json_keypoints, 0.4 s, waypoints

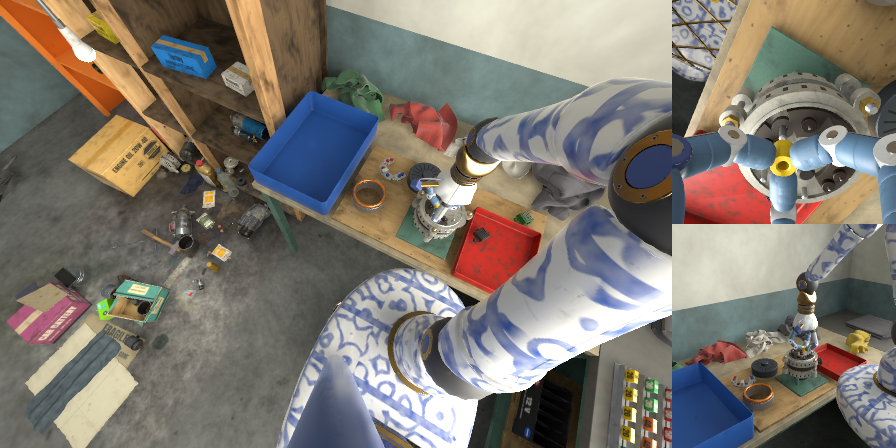R 389 93 175, 0 0 -100, 100 -1 0, 11, tips 0 -14 131, 12 6 131, -11 6 131. Base. Camera -8 179 771, 35 19 -92, 48 -88 0
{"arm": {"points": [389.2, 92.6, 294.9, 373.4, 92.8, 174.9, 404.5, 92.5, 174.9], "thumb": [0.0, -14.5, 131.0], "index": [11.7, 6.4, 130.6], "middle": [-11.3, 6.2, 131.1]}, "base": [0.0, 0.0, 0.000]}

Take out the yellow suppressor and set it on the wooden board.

{"arm": {"points": [365.9, 157.9, 268.6, 355.9, 155.4, 148.6, 375.4, 160.2, 148.6], "thumb": [0.0, -10.5, 129.0], "index": [4.7, 3.4, 126.6], "middle": [-4.3, 3.2, 126.0]}, "base": [-0.1, -0.2, 0.000]}
